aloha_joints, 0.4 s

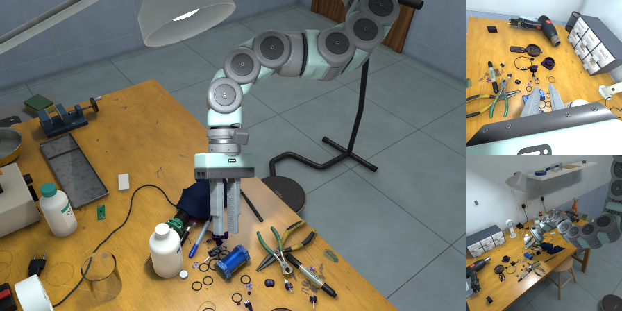R joints 13 -3 -29 28 -14 -30 59, 561 231 124, 37 58 -73, 92 -10 39, 23. Torso joints 413. Base. Camera 830 632 749, -43 -61 -67, -82 57 1
[0.227, -0.052, -0.511, 0.487, -0.245, -0.529, 1.022, 0.21, 0.413, 0.000, 0.000, 0.000]

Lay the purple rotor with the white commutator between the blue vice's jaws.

[0.434, -0.078, -0.510, 0.438, -0.204, -0.561, 1.106, 0.21, 0.413, 0.000, 0.000, 0.000]
